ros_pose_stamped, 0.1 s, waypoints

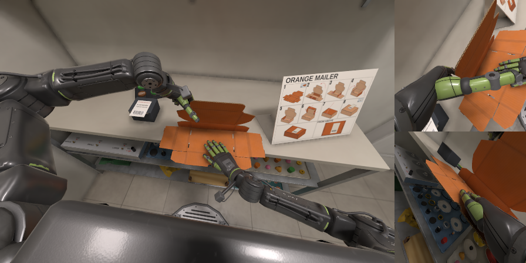R 351 -41 811, 31 20 -93, 76 54 37, 30, tips 56 104 74, 27 144 97, 4 154 101, -18 145 97, -40 123 85. L 448 118 1031, -10 5 -99, -88 47 11, 79, tips 118 2 55, 20 -111 122, 4 -73 126, -10 -40 66, -21 -39 60. Base. Head 8 54. Camera 93 10 1408, 59 8 -80, 14 -99 0
right_pose: {position: {x: 0.3512, y: -0.0407, z: 0.8114}, orientation: {x: 0.454, y: 0.871, z: 0.162, w: 0.094}}
right_gripper: {position: 0.0302}
right_thumb: {thumb_x: 0.0556, thumb_y: 0.1037, thumb_z: 0.0743}
right_index: {index_x: 0.0270, index_y: 0.1440, index_z: 0.0967}
right_middle: {middle_x: 0.0045, middle_y: 0.1538, middle_z: 0.1013}
right_ring: {ring_x: -0.0177, ring_y: 0.1453, ring_z: 0.0970}
right_little: {little_x: -0.0401, little_y: 0.1227, little_z: 0.0851}
left_pose: {position: {x: 0.4477, y: 0.1184, z: 1.0313}, orientation: {x: 0.512, y: -0.857, z: -0.045, w: 0.029}}
left_gripper: {position: 0.0791}
left_thumb: {thumb_x: 0.1176, thumb_y: 0.0021, thumb_z: 0.0552}
left_index: {index_x: 0.0204, index_y: -0.1111, index_z: 0.1218}
left_middle: {middle_x: 0.0039, middle_y: -0.0729, middle_z: 0.1259}
left_ring: {ring_x: -0.0102, ring_y: -0.0405, ring_z: 0.0658}
left_little: {little_x: -0.0210, little_y: -0.0390, little_z: 0.0599}
base: {forward: 0.0000, left: 0.0000, turn_left: 0.000}
head: {pan: 0.141, tilt: 0.935}

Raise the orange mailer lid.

right_pose: {position: {x: 0.3462, y: -0.0452, z: 0.7922}, orientation: {x: 0.458, y: 0.878, z: 0.120, w: 0.071}}
right_gripper: {position: 0.0148}
right_thumb: {thumb_x: 0.0551, thumb_y: 0.1037, thumb_z: 0.0742}
right_index: {index_x: 0.0277, index_y: 0.1357, index_z: 0.1049}
right_middle: {middle_x: 0.0082, middle_y: 0.1274, middle_z: 0.1219}
right_ring: {ring_x: -0.0178, ring_y: 0.1416, ring_z: 0.1002}
right_little: {little_x: -0.0402, little_y: 0.1227, little_z: 0.0851}
left_pose: {position: {x: 0.4042, y: 0.1170, z: 1.0106}, orientation: {x: 0.511, y: -0.856, z: -0.064, w: 0.041}}
left_gripper: {position: 0.0784}
left_thumb: {thumb_x: 0.1176, thumb_y: 0.0023, thumb_z: 0.0552}
left_index: {index_x: 0.0190, index_y: -0.1092, index_z: 0.1218}
left_middle: {middle_x: 0.0045, middle_y: -0.0719, middle_z: 0.1258}
left_little: {little_x: -0.0213, little_y: -0.0392, little_z: 0.0598}
base: {forward: 0.0003, left: -0.0004, turn_left: 0.000}
head: {pan: 0.136, tilt: 0.931}
